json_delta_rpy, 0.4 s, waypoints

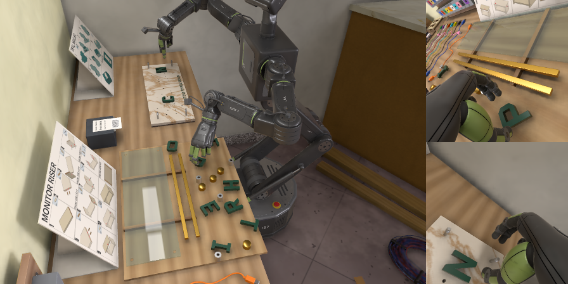R 438 -401 109, -1 0 -100, 0 -100 0, 50, tips 15 14 124, 24 79 125, 6 79 125, -10 40 66, -22 39 59. L 390 375 62, 1 -1 -100, -58 -82 1, 53, tips 15 -13 124, 23 -81 125, 7 -81 125, -10 -40 66, -21 -39 60. Base. Camera 562 1364 984, -17 -74 -65, -98 21 1

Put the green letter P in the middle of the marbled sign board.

{"right": {"position": {"x": -0.1, "y": 0.0, "z": 0.1}, "grip": 0.51, "thumb": {"thumb_x": 0.0, "thumb_y": -0.4, "thumb_z": 0.0}, "index": {"index_x": 0.2, "index_y": 0.5, "index_z": -0.1}, "middle": {"middle_x": 0.0, "middle_y": 0.1, "middle_z": 0.0}, "ring": {"ring_x": 0.0, "ring_y": 0.0, "ring_z": -0.7}, "little": {"little_x": 0.2, "little_y": 0.0, "little_z": 0.0}}, "left": {"position": {"x": -1.4, "y": -1.6, "z": -27.3}, "rotation": {"roll": 0.6, "pitch": 0.5, "yaw": 0.0}, "thumb": {"thumb_x": 0.1, "thumb_y": 0.3, "thumb_z": 0.0}, "middle": {"middle_x": 0.0, "middle_y": 0.8, "middle_z": 0.0}, "ring": {"ring_x": 0.0, "ring_y": 0.0, "ring_z": 0.1}, "little": {"little_x": 0.6, "little_y": 0.0, "little_z": 0.0}}}
